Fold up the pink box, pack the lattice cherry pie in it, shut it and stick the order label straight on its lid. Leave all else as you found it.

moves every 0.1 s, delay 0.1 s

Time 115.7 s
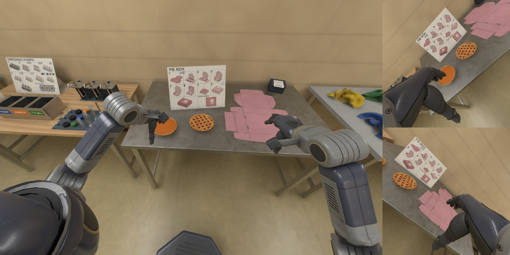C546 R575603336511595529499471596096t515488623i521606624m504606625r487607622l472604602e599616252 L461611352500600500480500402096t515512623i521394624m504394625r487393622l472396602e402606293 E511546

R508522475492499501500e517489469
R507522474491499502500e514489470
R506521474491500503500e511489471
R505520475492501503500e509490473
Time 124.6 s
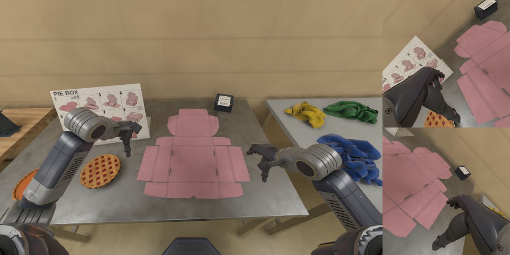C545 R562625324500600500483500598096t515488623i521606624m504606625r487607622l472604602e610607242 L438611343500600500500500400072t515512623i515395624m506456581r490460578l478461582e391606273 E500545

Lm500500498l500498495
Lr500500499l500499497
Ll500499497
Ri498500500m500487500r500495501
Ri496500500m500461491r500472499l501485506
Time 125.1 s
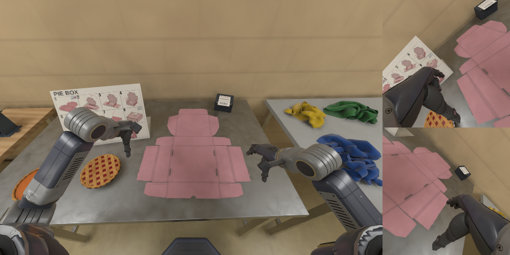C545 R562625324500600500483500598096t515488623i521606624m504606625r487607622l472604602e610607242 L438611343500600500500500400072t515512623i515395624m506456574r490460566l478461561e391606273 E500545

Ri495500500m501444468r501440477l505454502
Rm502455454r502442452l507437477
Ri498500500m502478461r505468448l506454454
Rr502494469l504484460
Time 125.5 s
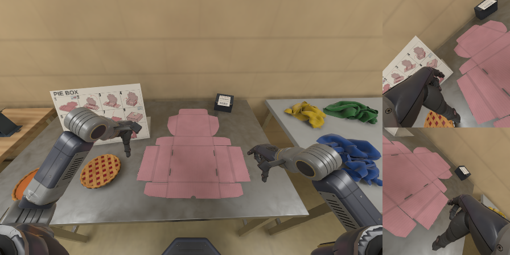C545 R562625324500600500483500598072t515488623i516604624m505546586r490541586l477545593e610607241 L438611343500600500500500400072t515512623i515395624m506456574r490460566l478461560e391606273 E500545

Rr500500490l501499482
Rm500500498r500500498l500501494
Rr500500498l501500496
R494501497500499500500t500505501i500495501 L503501499500502500500
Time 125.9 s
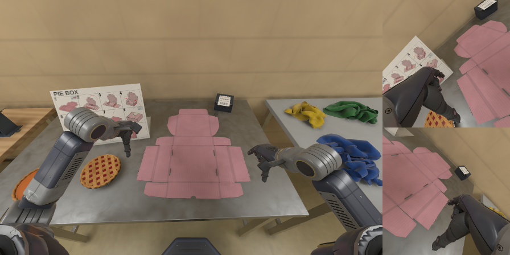C545 R562625324500600500483500598072t515488623i515605624m506543575r490540567l478538563e610607242 L438611343500600500500500400072t515512623i515395624m506456574r490460566l478461560e391606273 E500545

R478508491501497500500t500512501i500489501 L510506500500509500500
R463514485502495501500t500512501i500488501 L516510501500515500500
R458516484503494501500t500511499i500486494 L517511502500517500500
R457516484503494501500t500510493i500487487 L518512501500517500500
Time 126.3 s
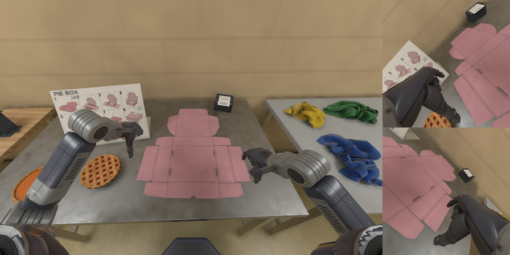C545 R553628321499600501478499598056t515498624i515595625m506544574r490540566l479539560e607610241 L442614343500600500487500401072t515512623i515395624m506456574r490460566l478461560e392607273 E500545

R457516483503494501500t500513485i500488484 L518512501501517500500
R458516483503493501500t501511484i500497492 L518511502501517499500
R458517483502493501500t500504491i500498495 L519511502500517499500
R458517484502494501500t499501498i500499499 L519511501500517500500e502500504
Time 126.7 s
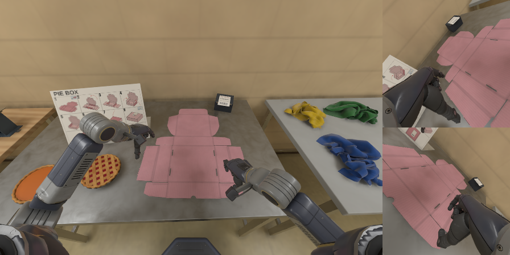C545 R532637313498600506468493594032t516515609i515580610m506544574r490540566l479539560e600618242 L451620344500600500459500409072t515512623i515395624m506456574r490460566l478461560e395610273 E500545

R458517484502494501500t500506500i501492498m500500498r500500499l500500498 L518512501500517500500e502499504
R462514485502494501500t500502500i500499500m500500499r499500500l500500499 L518512502501517500500e503500505
R474509489502496501500t501508498i501494498m500500498r500500499l500500498 L518511502501517499500
R487505494t500498498i500503499m500500501r500500501l500500501 L518511501500517499500
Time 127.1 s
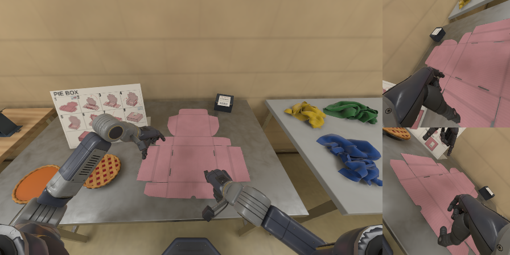C545 R516643307496600508460491591026t516518609i516574608m506544573r490540565l479539559e595622246 L458625345500600500439500421072t515512623i515395624m506457574r490460566l478461560e396610275 E500545

R496502497 L519511501500516500500
L519511501500516500500
L518511502500517500500
L518512502501517500500
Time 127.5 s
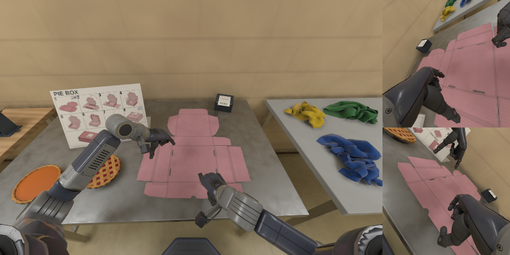C545 R512644306495599509459490591028t516517607i516577607m506544574r490540566l479539559e593623247 L467630346500600500420500439072t515512623i515395624m506456574r490460566l478461560e398609279 E500545

L518512501501517500500
L518511501500517499500
L519511502500517499500
L519511502500517500500e510493517
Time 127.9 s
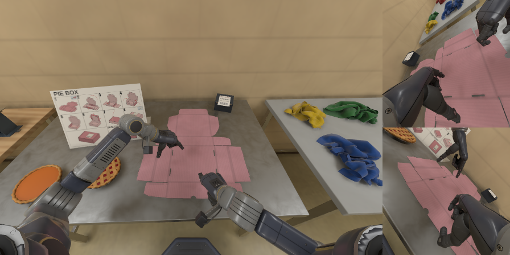C545 R513644306495599509459490591029t516516607i516577607m506544574r490540566l479539560e593623247 L475636347500600500407500463072t515512623i515395624m506457574r490460566l478461560e402609285 E500545

L518511501500517500500
L516510501500515500500
L511507500501510500500
L506503500501505500500
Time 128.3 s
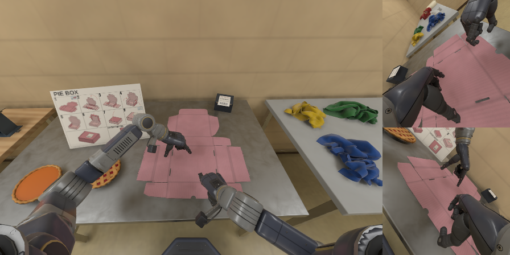C545 R513645306495599509459490591029t516516607i516577607m506544574r490540566l479539560e593623247 L483641348500600500401500489072t515512623i515395624m506456574r490460566l478461560e408606293 E500545

hold
hold
hold
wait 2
L500499498
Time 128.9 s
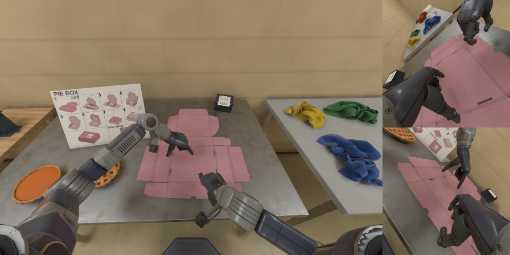C545 R513645306495599509459490591029t516516607i516577607m506544574r490540566l479539560e593623247 L484642349500600500400500492072t515512623i515395624m506457574r490460566l478461560e408606293 E500545

hold
hold
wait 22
R500503499 L500508499
R501506499 L501517498
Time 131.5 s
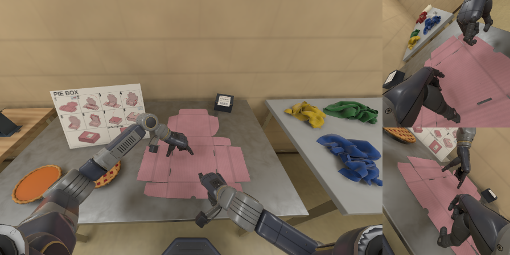C545 R513645306495599509459490591029t516516607i516577607m506544574r490540566l479539560e594623247 L484642348500600500400500492072t515512623i515395624m506457574r490460566l478461560e409607293 E500545

R501507499 L502520498
R501507499 L502519499
R501507499 L501514499
R500507499 L500509499
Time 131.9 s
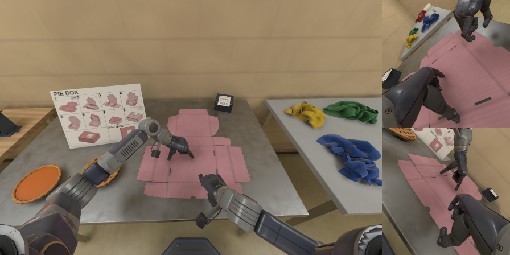C545 R513648306495599509459490591029t516516607i516577607m506544574r490540566l479539560e596621246 L485651348500600500400500492072t515513623i515394624m506456574r490460566l478461560e410610291 E500545

R501507498 L499509499
R501506499 L499512499
R500504500 Li501500500
R500502501500499500500 L499512500t501497501
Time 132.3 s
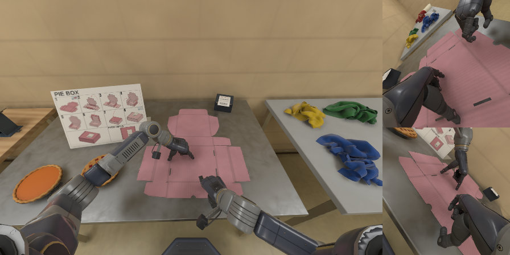C545 R513651306495599509459489591029t516516607i516577607m506544574r490540566l479539560e597620247 L485651349501600501400501492074t515514622i515395624m506456574r490460566l478461560e410610291 E500545

hold
Lt501496501
hold
Lt500495502
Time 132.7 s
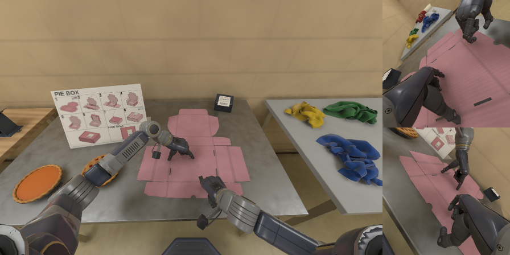C545 R513651306495599510458489590029t516516607i516577607m506544574r490540566l479539560e597620247 L485651349501600501400501492074t515514622i515394624m506456574r490460566l478461560e411610292 E500545

R500500501
R500500502 Lt500494502
Li500501500
Lt500494502i500502500
